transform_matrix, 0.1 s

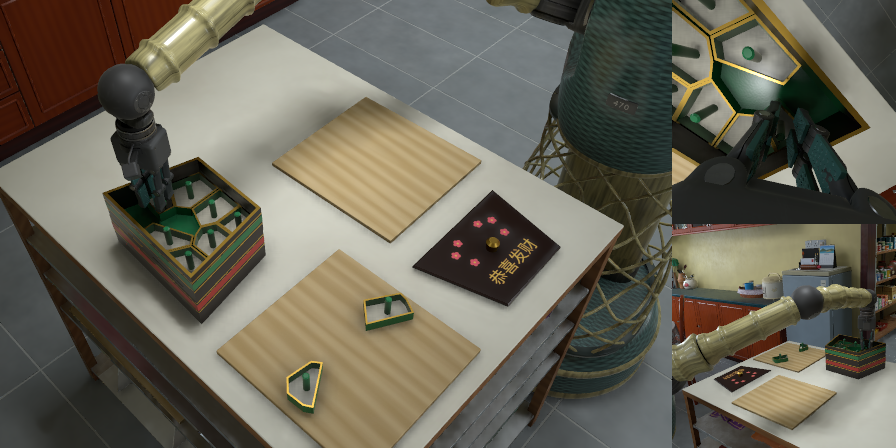R 913 -593 130, -1 0 -100, 31 -95 0, 20. Base. Camera 1444 212 1049, -54 -40 -74, -60 80 0
matrix: 0.950 0.311 -0.010 0.913 0.311 -0.950 -0.003 -0.593 -0.010 -0.001 -1.000 0.130; gripper: 0.020
base: 0.000 0.000 0.000

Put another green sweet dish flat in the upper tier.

matrix: 0.950 0.311 -0.010 0.913 0.311 -0.951 -0.003 -0.593 -0.010 0.000 -1.000 0.130; gripper: 0.026
